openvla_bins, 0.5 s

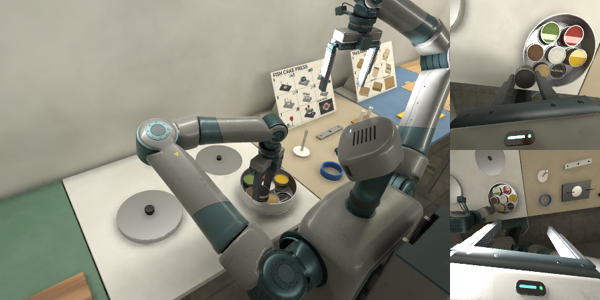R 362 -202 957, -5 79 61, 95 -15 28, 128. L 124 143 1065, -6 79 61, 65 -43 63, 56. Camera 882, 5 -79 -61

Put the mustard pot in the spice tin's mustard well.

128 128 128 128 128 128 255 195 107 170 130 101 107 91
